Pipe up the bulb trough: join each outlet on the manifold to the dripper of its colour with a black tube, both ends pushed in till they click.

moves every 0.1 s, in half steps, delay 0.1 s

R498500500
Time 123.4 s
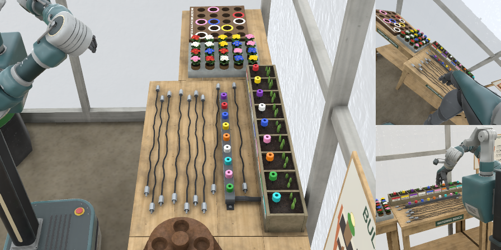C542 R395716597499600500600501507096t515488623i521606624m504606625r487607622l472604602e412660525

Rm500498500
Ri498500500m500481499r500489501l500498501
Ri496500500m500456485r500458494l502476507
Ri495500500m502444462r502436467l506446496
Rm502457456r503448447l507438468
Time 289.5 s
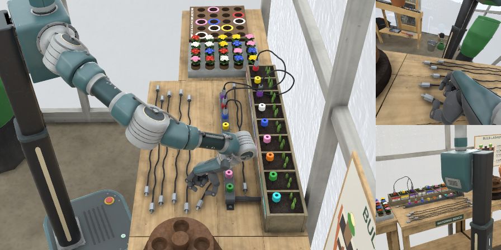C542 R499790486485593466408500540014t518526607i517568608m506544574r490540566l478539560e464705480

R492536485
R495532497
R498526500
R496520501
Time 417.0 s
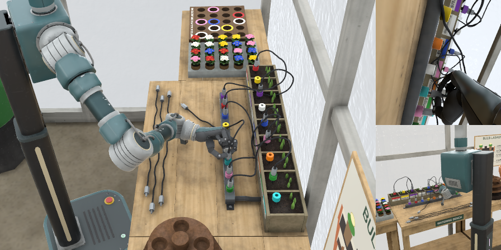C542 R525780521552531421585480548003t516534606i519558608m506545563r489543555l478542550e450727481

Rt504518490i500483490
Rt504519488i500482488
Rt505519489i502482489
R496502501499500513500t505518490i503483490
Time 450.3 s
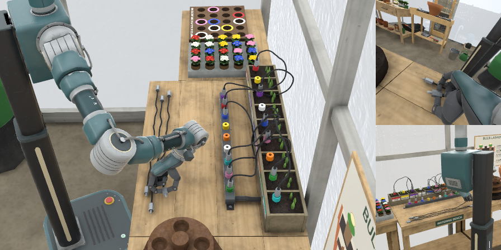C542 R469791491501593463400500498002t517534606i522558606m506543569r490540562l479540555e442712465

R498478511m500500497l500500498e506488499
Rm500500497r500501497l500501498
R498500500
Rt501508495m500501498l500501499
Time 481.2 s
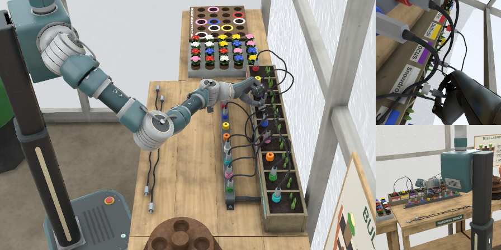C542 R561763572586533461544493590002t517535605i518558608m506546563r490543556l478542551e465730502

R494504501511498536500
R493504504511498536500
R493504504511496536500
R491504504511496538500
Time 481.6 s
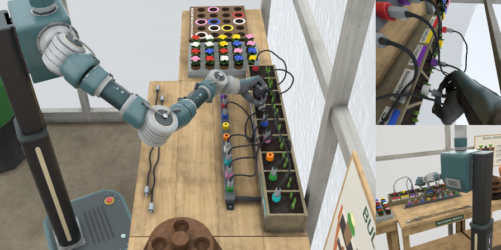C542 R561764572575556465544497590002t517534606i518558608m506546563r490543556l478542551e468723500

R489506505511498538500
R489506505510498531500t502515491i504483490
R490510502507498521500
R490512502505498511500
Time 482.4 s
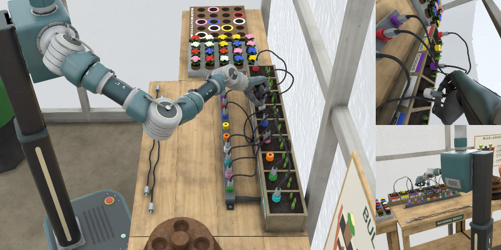C542 R560766572559576472543499590003t517534606i518559609m507546563r490543556l478542551e472716499

hold
R490520500500500502500
R488524501
R488526501502500501500
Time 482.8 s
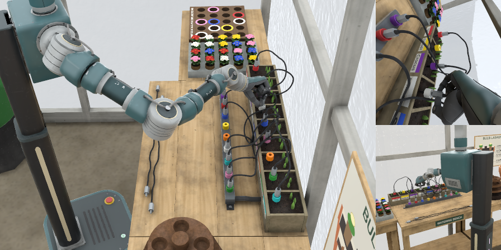C542 R560767572559576473544498590003t517534606i518559609m507546563r490543556l478542551e472716500

R490526500
R492528500502500500500
R492530500
R490528500502500500500
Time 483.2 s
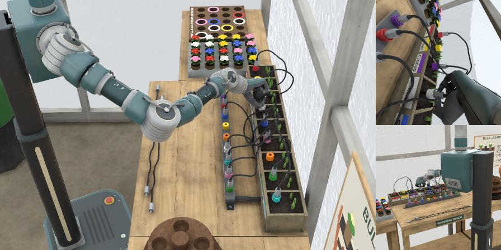C542 R559768572560576475544496590003t516534606i518559609m507546562r490543556l478542551e471717499

R490530500
R489534498502498501500
R489536498
R489536498500500502500
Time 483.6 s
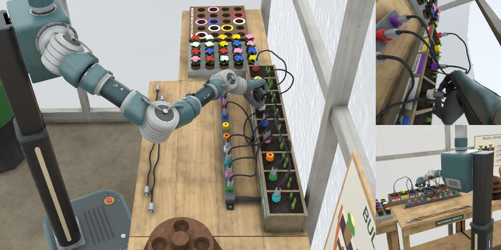C542 R559768572561576477543492590003t516534606i518559609m506546563r490543556l478542551e470718499

hold
hold
R492518500
R496502499
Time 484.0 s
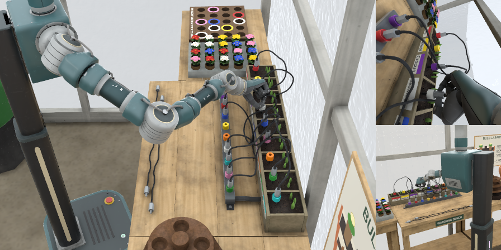C542 R559768572561576477543492590003t515534606i518559609m506546563r490543556l478542551e470719499

R496494499
R496492499
R496490501
Rt502514492i503484490e504490499
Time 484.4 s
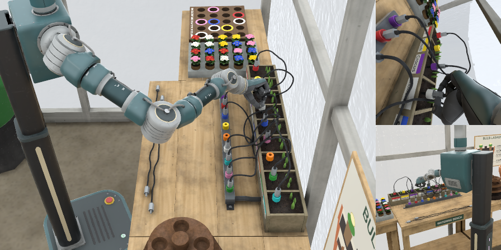C542 R560768572560577477543494590003t517534606i518558609m507546563r490543556l478542551e471718498

Rt502516491i504483489
hold
R494492501t502517491
hold
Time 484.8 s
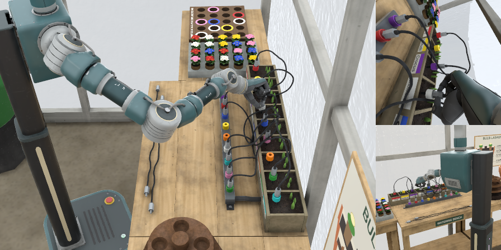C542 R560768572560576476543494590003t517534607i518558609m507546563r490543556l478542551e471717498

hold
Rt502515492i504485490m500499501
Rt501506496i502494494m500499505r500500503l501498502
Rt500497499i500505497m500499508r501496506l501498506
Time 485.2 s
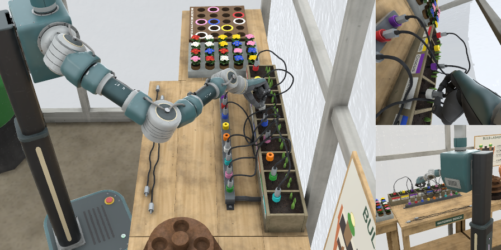C542 R560768572560576476543494590003t517534607i518558610m507545563r490543556l478542551e471717498

Rt500492499i499509498m500501508r501496507l500498505
Rt500491500i499509499m499500508r500498508
Rm499499507r500500506l500500502
Rt500498500i500502500r499501506
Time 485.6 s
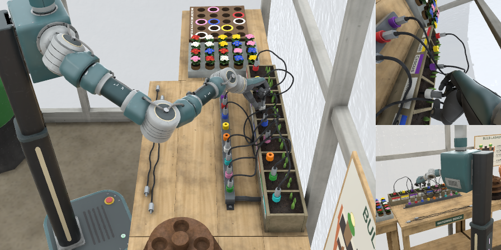C542 R559767572560576477543493590014t517527606i517567608m506544573r490540564l478539556e471716498

Rl501500502
R496496501i500499500
R488490503l500500502
R483482506m501501501l500500501
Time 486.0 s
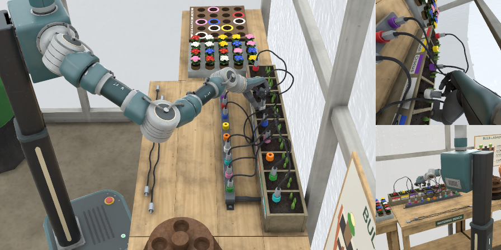C542 R559766572560576477543493590015t518526606i517568608m506543576r490540568l479539558e471716498

R482478509m501500499r501500500
R470470511r501500498
R452460516m500500498r500500498
R437450522r500500498
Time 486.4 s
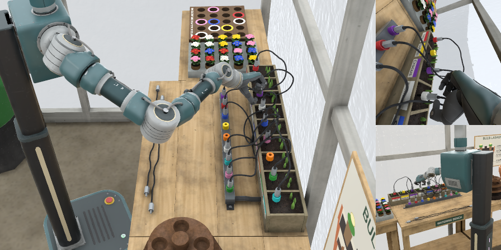C542 R556762574560576477543493590015t518526606i517568608m507543575r490540569l478539559e470715496

R432448525
R446458522r500500499
R472478511
hold
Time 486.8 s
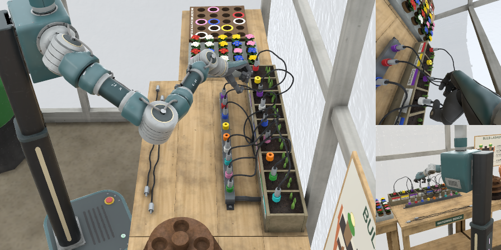C542 R543752578560576477543493590015t517526606i517568608m506543574r490540567l479539559e470714493

hold
hold
R455490519513514509500
R414484535528528520500
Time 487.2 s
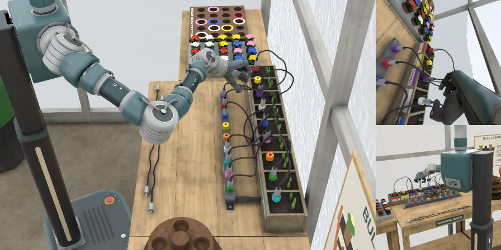C542 R542752578559577477544493589015t517526606i517568608m506543574r490540566l479539559e470713493

R394484545535536524500
R397490544535538524500
R397498544533536525500e495536530
R397506542533536525500
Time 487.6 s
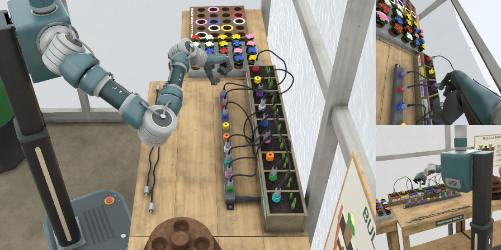C542 R523749587543589484565483574015t517526606i517568608m506543574r490540566l479539559e468720497

R395512542533536527500
R397514544535536526500
R401520543535538524500
R403532540533538525500
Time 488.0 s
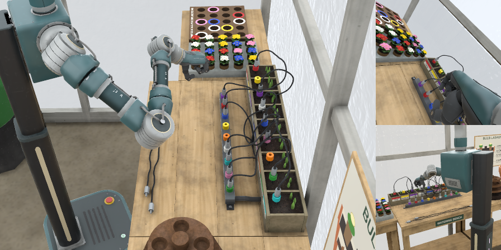C542 R498752597521598501587481546015t517526606i517568608m506543574r490540566l479539559e465730504

R408546537533536525500
R416558535535536524500e442564523
R425568531535536524500
R431574529532534523500
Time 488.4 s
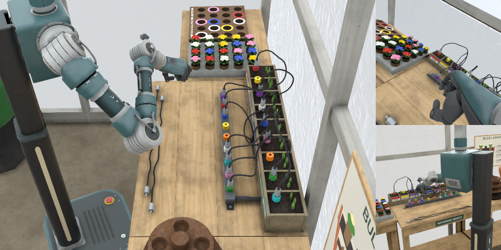C542 R479762606506597522598490517015t517526606i517568608m506543574r490540566l479539559e455745512

R440578525525526519500
R450576523515516513500
R459574518507508504500e458520498
R466568514
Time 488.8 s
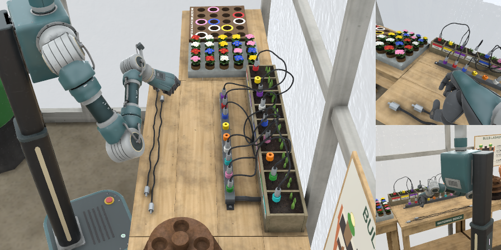C542 R468778611500593537600500500015t517526606i517568608m506543574r490540566l479539559e440755513

R482542509500500500500
R493514504
hold
hold
R497516513
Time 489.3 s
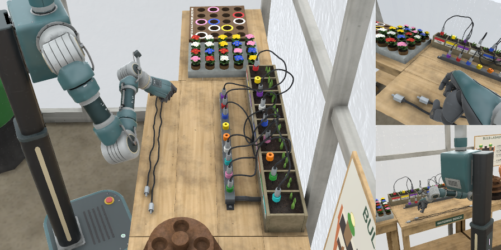C542 R464786613500593537600500499015t517526606i517568608m506543574r490540566l479539559e436757513

R495534528500502500500
R494544534
R495542532
R496536517
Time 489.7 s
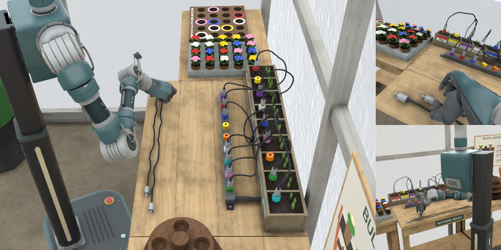C542 R464791617500593537600500499015t517526606i517568608m506543574r490540566l479539559e434759517

R498530507e499502502
R506518501e506498499
R516506500e510496500
R518500500e510494500
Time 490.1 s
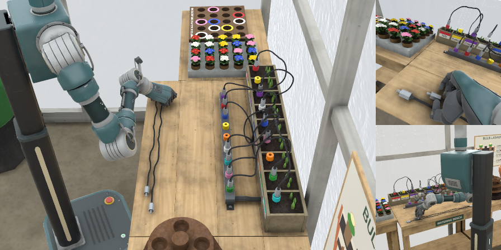C542 R464798620500593537600500499015t517526606i517568608m506543574r490540566l479539559e433760519

R518500500
R518500500
R516502500
R509510502
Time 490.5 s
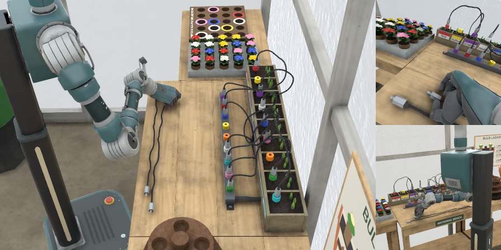C542 R469798619500593537600500499015t517526606i517568608m506543574r490540566l479539559e435759519

R499516502
R494512501
hold
hold
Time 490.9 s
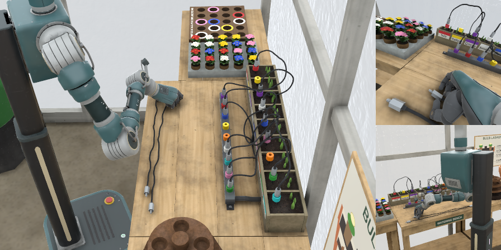C542 R470800619501593538600500499014t518526606i517568607m506543574r490540566l479539559e435759519

Rt500504501i500496501
hold
Ri500496501
Rt500503500i501495500
R496506501498498500500
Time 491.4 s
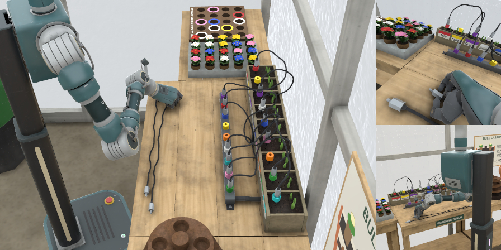C542 R470800620501593538600500499010t518529606i518565608m506543574r490540566l479539559e435759519

Rt499502500i500495500
R498504499500498500500t499503500i500495500
R498502499500498500500t499502499i500497499r500500499
R496492499t501509496i502491495m500500497r500500497l500500498
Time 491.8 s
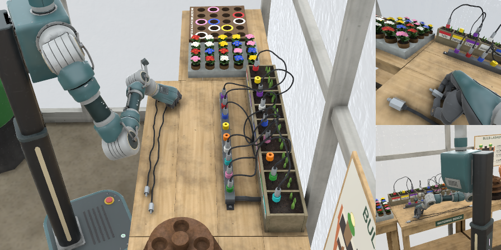C542 R470800620500593537600500500007t518530606i518561608m506543574r490540566l479539559e436758519

R496478499t501516491i503485490l501500497
R496458491t502516492m500500497r500500497e514492488
R497444480t501513494i501489495m500500497r500500497l501501497
R498440474t502508497i499494498m500500497r500500497
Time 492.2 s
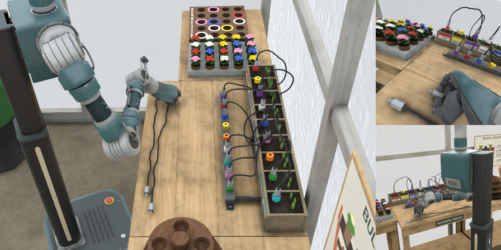C542 R470797619500593537600500500003t517533605i520557606m507543571r490540564l479539557e437758518

R496442476i500493498m500500497r500500497l500500498
R496464484m500500497r500500497l500500498
Rm500500497l500500498
Rm500500497r500501497l500501498
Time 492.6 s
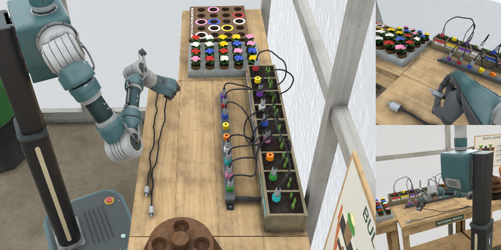C542 R469784614500593537600500500003t517533607i519558607m507544568r490540560l479540554e439756514

hold
Rt502508495m500501498l500501498
R498498500
R502492500493488496500m500501498r499501499l500501499
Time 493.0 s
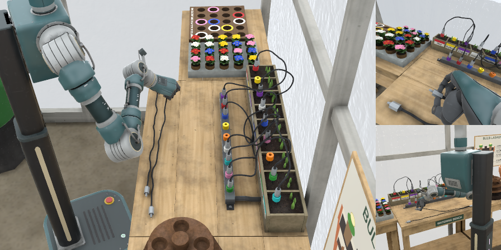C542 R469785614500593537600500500003t517533607i519558607m507544564r490541557l478541552e439756514

R511484495483466490500
R518478491476452485500e562456477
R522476488475446481500t501509495r500502499
R520474489476446479500t501508495
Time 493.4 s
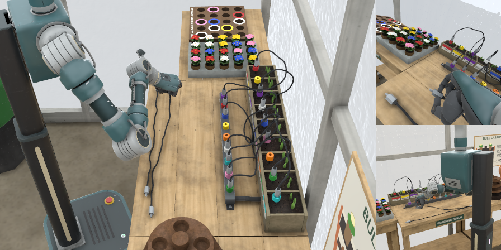C542 R472782612499596527598495521003t518533606i519558607m507545563r490542556l478542551e446751512

R520474489478446479500
R520472489482448476500
R523470486483450473500t501509495
R525468484485450473500t501508495e538442460
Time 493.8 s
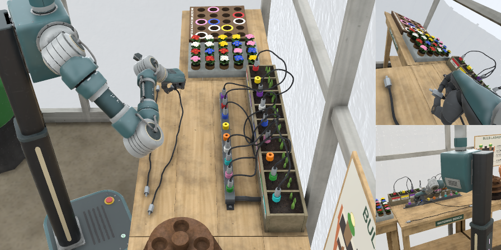C542 R478776609509599512578486561003t518533606i519558607m507545563r490543556l478542551e456741506

R527466483489452470500e533438459
R529466483490454467500t501509495
R530466480489456466500
R533470475489458464500
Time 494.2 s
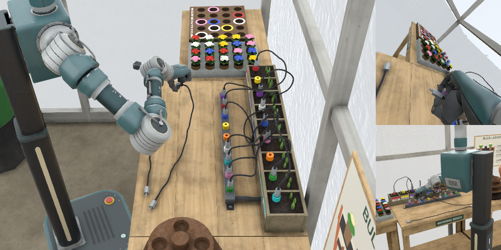C542 R485769605527596509548478585003t518533606i519558607m507545563r490543556l478542551e463729498

R536476471490462461500t501508495
R538486464492464459500t501509495
R543494457491466455500t501508495
R546504452491468453500t501509495
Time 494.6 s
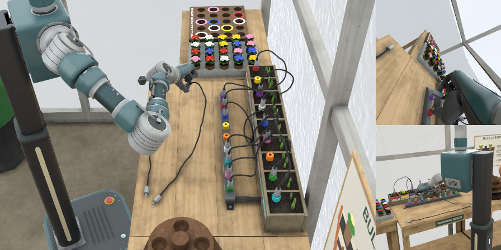C542 R494764598551585513516476596003t518533606i519558607m507545563r490543556l478542551e463719488

R547508447489472453500t501508495
R550512443488476451500i501493497
R554512442488480451500
R556516441489486455500
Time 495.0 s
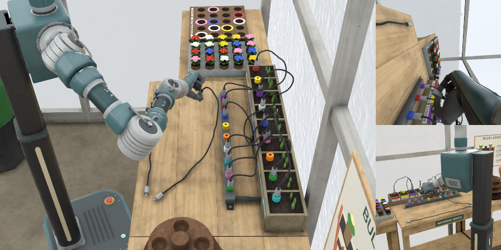C542 R504765588571568519491482598003t518533606i518558607m507545563r490543556l478542551e458713478

R556518441490496461500
R553524446492506469500
R551528455496514474500e467542498
R549534463499520480500e467554510
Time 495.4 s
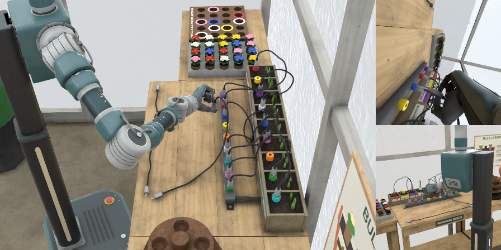C542 R518770574588545517484494598003t519533606i518559607m507545563r490543556l478542551e450717473

R548538468499522480500t501509495i502492497
R534534477498518484500
R514516490t501511493i502490495
Rt501510494i501490495
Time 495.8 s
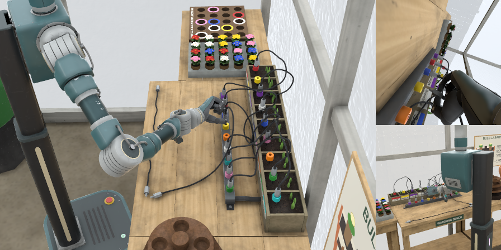C542 R527777568594534505496496600003t519533606i519559608m507545563r490543556l478542551e444728476

R498496500t500508496i500492497
Rt501508496
hold
hold
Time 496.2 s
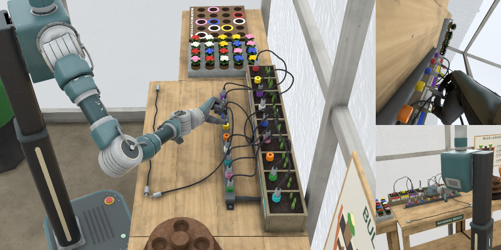C542 R527776568594534505496496600003t518534606i518559608m507545563r490543556l478542551e443729476

R497502505493500498500
R498510507481500497500
R498514507476502496500
R497514505481502497500
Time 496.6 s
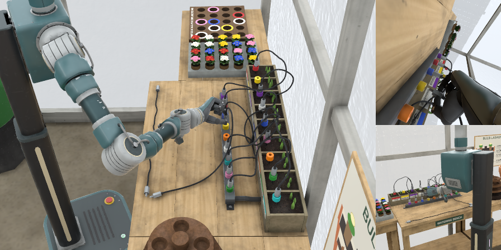C542 R527778568595533502496504600003t519534606i518559608m507545563r490543556l478542551e446728477

R497512503489500498500
R496508501
R498506500
R498508500
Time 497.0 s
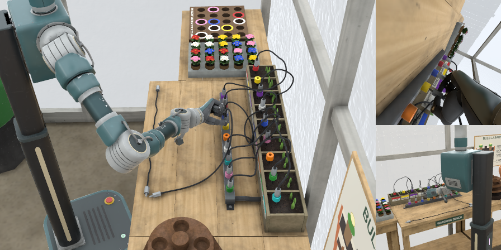C542 R527780568595532500497511599003t519534606i518559608m507545563r490543556l478542551e448727478

R498508500
R498508500
R498508500t501510495i502490495
Rt502512493i503488493
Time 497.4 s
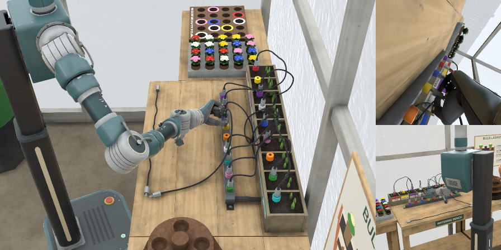C542 R527781568595531500497511599003t518534606i518559608m507545563r490543556l478542551e448728479

Rt502513492i503486492
Rt503515491i502485491
Rt503517490i501483490
Ri503483490
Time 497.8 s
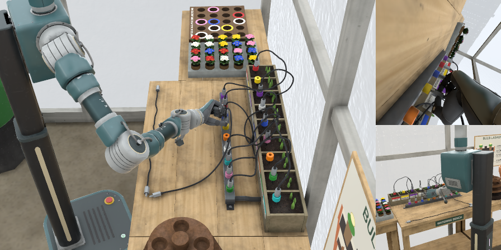C542 R527782569595531500497511599002t517534605i519558607m507545563r490543556l478542551e448728479

hold
R496504499501500512500t503515491i502484491
R496504499502500526500t504515492i503485492
R496504499505502536500t503514492
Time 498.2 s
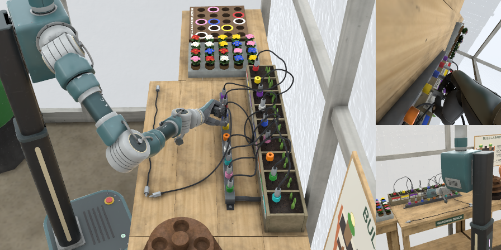C542 R527782569594534500496510599002t517535605i519558607m507545563r490543556l478542551e449727479

R494506499506502540500i502486492
R492506500506500540500t504514492
R489506498506500540500
R487506499506500540500t505513492
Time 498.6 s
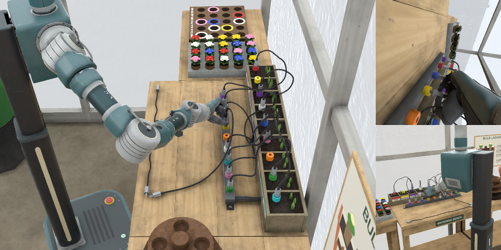C542 R527783568580559501495505600002t516534606i519559607m507545563r490543556l478542551e456716479

R487506499504500540500t503515492i503484492
R489508498503502530500
R489512498
R487516497
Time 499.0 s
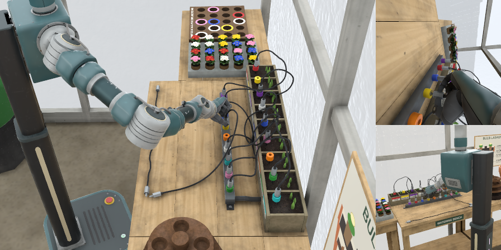C542 R526783568565576502496500600003t516534607i518558608m507545563r490543555l478542551e464705480

R489518497
R491516496
hold
hold
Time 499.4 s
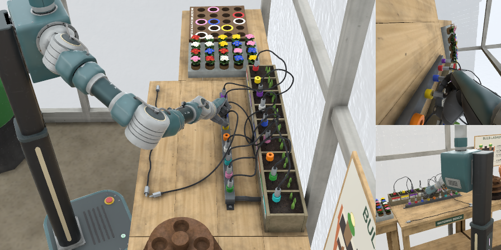C542 R526784568565576503496500600003t515534606i518559609m507545563r490543555l478542551e464705480

R489520497500500502500
R489524497503500503500
R489526497503500503500
R493524496502500501500t505516491i504483489
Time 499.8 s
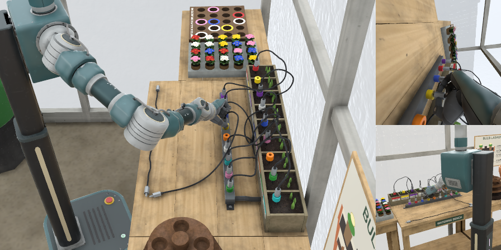C542 R526785568565576504496498600003t514534606i518559609m507545562r490544555l478542551e463706480

R491528496502500501500
R491532496503500503500
R490536494503500503500
R493532496503500503500
